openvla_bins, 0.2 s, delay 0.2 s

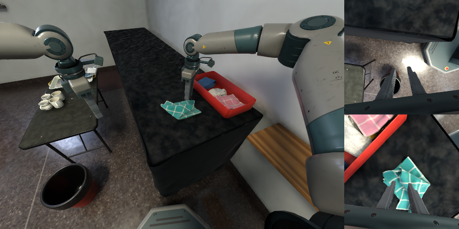R 92 -107 698, 0 70 71, -45 64 -63, 37. L -309 -10 512, 0 69 72, 65 55 -53, 34. Base. Head -6 46. Camera 523, 0 -69 -72

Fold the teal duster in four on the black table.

113 125 135 127 111 112 73 128 128 128 128 128 128 68 128 128 128 128 128
